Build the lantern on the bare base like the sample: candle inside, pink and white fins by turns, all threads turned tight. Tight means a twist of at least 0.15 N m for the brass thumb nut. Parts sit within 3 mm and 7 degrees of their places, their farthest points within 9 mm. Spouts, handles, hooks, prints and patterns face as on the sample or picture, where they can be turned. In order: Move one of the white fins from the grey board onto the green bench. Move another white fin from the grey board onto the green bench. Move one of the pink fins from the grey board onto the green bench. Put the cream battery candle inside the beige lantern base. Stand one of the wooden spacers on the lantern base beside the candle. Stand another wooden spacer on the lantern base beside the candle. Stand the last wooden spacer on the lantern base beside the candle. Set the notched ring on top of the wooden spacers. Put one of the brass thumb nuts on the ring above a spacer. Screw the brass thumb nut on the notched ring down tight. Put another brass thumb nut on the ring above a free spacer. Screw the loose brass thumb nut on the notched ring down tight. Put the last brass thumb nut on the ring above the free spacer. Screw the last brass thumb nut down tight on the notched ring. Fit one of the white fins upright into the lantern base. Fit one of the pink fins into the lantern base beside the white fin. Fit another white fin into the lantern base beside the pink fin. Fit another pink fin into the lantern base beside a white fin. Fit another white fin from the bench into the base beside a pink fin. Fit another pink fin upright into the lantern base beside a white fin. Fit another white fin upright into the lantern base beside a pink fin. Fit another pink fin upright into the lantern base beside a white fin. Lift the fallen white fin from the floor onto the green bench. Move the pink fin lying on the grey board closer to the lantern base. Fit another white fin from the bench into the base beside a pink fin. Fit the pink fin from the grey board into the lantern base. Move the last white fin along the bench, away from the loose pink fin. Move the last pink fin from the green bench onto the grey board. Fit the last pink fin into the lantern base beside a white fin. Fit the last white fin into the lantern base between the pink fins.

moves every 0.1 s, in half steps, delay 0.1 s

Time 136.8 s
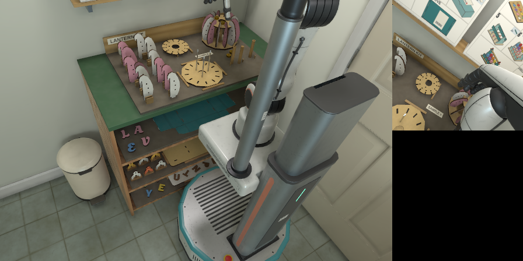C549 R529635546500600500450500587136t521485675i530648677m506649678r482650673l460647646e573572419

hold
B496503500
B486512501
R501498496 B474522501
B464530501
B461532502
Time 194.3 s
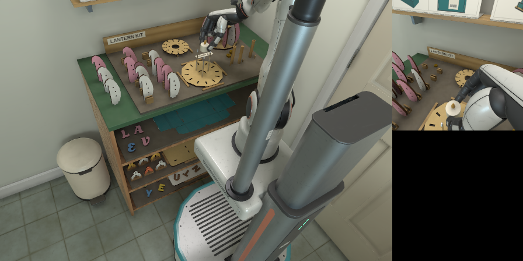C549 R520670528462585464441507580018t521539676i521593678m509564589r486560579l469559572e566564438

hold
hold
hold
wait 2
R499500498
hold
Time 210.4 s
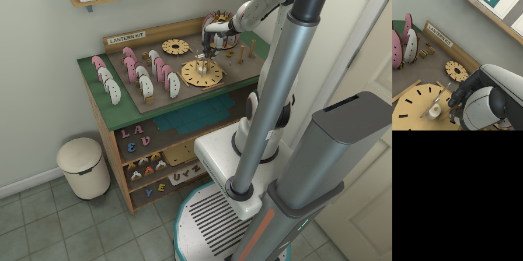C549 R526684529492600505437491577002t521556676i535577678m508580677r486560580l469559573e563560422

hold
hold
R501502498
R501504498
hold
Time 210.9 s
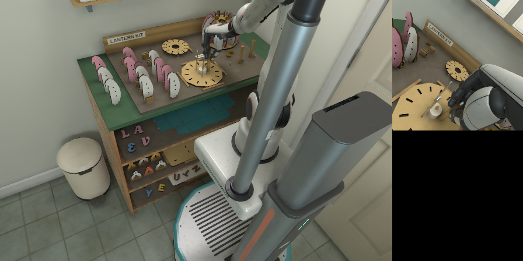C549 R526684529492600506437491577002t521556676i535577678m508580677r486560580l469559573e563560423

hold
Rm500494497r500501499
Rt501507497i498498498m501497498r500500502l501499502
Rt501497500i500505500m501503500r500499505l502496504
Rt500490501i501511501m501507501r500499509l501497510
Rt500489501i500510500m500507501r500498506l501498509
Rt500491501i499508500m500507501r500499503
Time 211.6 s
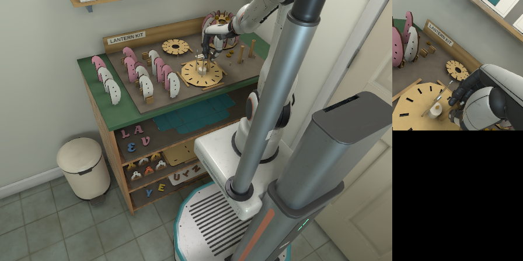C549 R526685529492600506437491577013t521550676i535584679m509585678r486559587l470556579e563560423

Rt500496500i499502500m500502500r500500503l500500503
Rt500499500i499500500r500500503l500500502
hold
R502486501r500499502
R502470501r500499502
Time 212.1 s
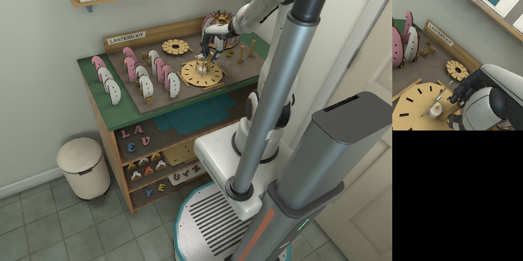C549 R526684529492600505437491577023t521544677i534588678m509589678r486558591l470556585e564560422

R501448498t500501500
R504436501t500498500i500503500m500503500r500499502
R519442513t500496500i500505500m500505500
R540462529499500498500
R561482543t500497500
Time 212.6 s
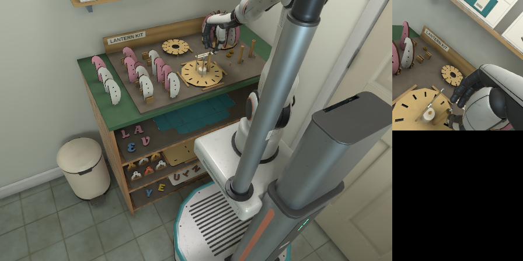C549 R529671531493600506437491577029t521542677i533591678m509592678r486557594l470556585e564559416

R577498552
R586510552498500499500
R588514550499500498500
R586516550
R582516549501500496500
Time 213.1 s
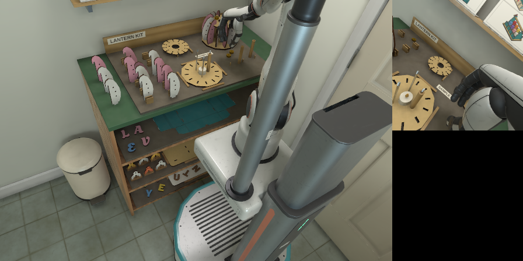C549 R550672545494600504437493577032t521540677i534593678m509593678r486557594l470556585e569562431

R574516542
R561512535
R543508524
R526504513
R509500505
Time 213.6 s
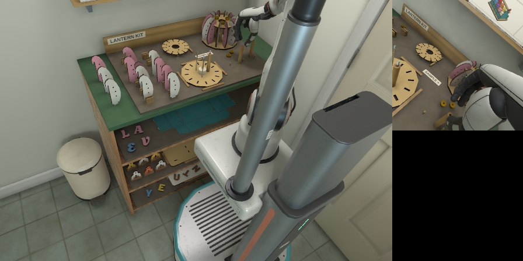C549 R567676555495600504436493577032t521540677i534593678m509593678r486557594l470556585e574566441

R502498501
hold
hold
R501498498
R501500496t500504500i500497500m500496500
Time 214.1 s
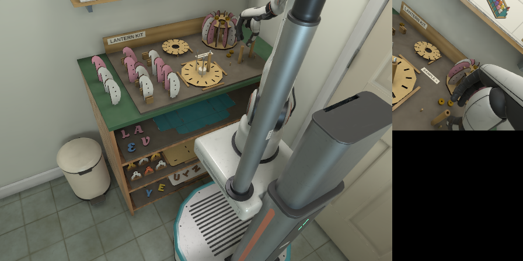C549 R567676556495600505437493577032t521540677i534593678m509593678r486557594l470556585e574566442

R500508494t500503500i500499500m500498500
R499518489499500498500t501507498i500497499m500496498r500501498l500500498
R499530489t500501500i500499500m500499500r500501500l501500500
R498538491t500504499i500497499m500497499r500500499l500500499
R500536494t500507498i499496499m500496499r499500496l500501497
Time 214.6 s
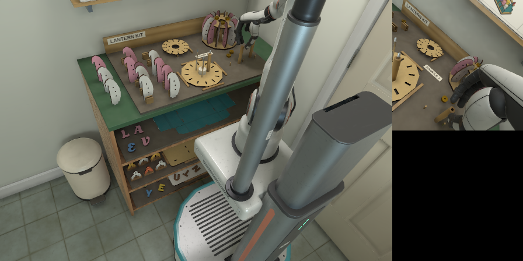C549 R567682554496600504436495577024t522545676i533590678m509589678r486557593l470556584e574567443

R499526496t500499500i500499500m500499500r500500501l500500501
R499514498t500499500r500500501l500500501
Rt500502500i500499500m500499500r500501499l501500499
Rt500498501i500500501m500501500r500500501l500500501
Rt500500501i500499500m500499500r499500500l501500500
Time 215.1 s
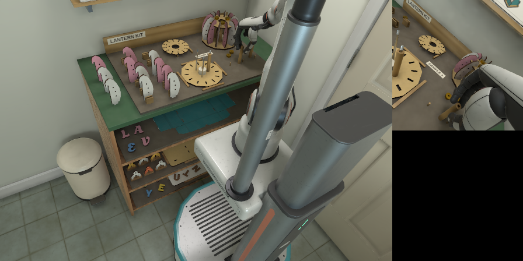C549 R567686554496600504436495577019t522547676i533588678m509588677r486557592l470556583e575568445

Rt500497502r500500502l500499502
R501498498t500503501i500495500m500496501r500500501
Rt500504500i500496500
Rt500506499i500496500m500496500
Rt500505500i500495500m500494500
Rt500504500
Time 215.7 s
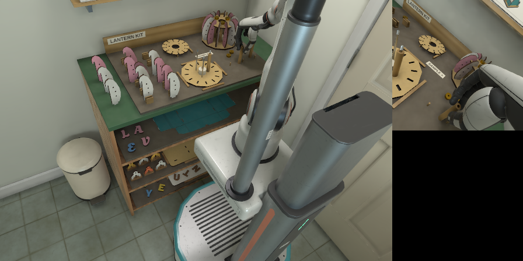C549 R567686554496600504436495577010t522551676i533583678m509582678r486557594l469555585e575568445

Rt500503500i500496500m500495500
Rt500503499i500499500m500499499
Rt501508497i499498499m500497498r500500497l501501498
Rt501513496i499495498m499495497r500500496l501501496
Rr500500496
